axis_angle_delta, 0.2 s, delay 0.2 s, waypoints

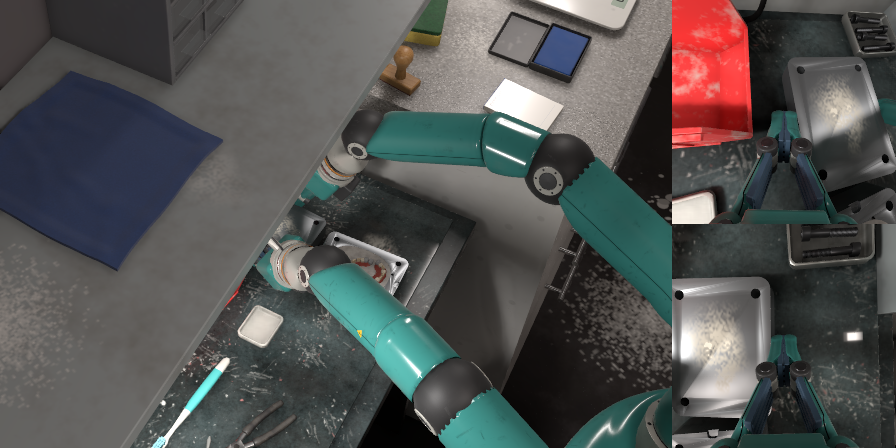R 744 -285 28, 44 0 -90, -3 -100 -1, 0. L 749 -159 23, 64 -35 -69, -26 -94 23, 0. Camera 275 735 1418, 22 -57 -79, -90 -44 6

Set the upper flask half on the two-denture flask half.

right position: -0.2 1.2 4.0; rotation: 0.78 -0.03 0.63 2.6
left position: -0.4 -1.2 4.4; rotation: -0.72 -0.43 -0.54 1.3
